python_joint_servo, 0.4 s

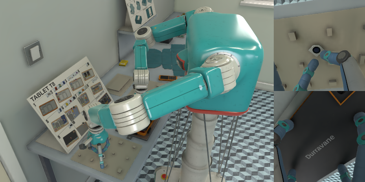R joints 73 13 -89 95 70 -77 -65, 321 26 49, 0 0 -100, -96 28 0, 107, tips 0 -61 123, 75 0 122, 0 60 124, -75 0 122. L joints 73 55 -98 90 -93 58 73, 465 289 39, -1 0 -100, 93 37 -1, 8, tips 0 11 123, 96 0 108, 0 -11 123, -96 0 108. Torso joints 512. Base. Camera 195 958 837, 13 -81 -57, -99 -15 -1
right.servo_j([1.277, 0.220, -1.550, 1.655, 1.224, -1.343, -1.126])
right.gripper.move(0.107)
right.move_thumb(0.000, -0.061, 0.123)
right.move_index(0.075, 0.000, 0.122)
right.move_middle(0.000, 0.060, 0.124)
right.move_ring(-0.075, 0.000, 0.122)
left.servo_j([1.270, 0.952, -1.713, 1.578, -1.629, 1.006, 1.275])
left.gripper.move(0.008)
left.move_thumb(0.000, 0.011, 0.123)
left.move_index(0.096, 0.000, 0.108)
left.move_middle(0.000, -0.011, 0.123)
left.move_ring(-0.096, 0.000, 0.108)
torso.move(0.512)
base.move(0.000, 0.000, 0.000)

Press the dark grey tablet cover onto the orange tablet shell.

right.servo_j([1.267, 0.222, -1.559, 1.652, 1.214, -1.334, -1.129])
right.gripper.move(0.092)
right.move_thumb(0.000, -0.052, 0.125)
right.move_middle(0.000, 0.046, 0.125)
left.gripper.move(0.009)
left.move_index(0.095, 0.000, 0.109)
left.move_ring(-0.097, 0.000, 0.109)
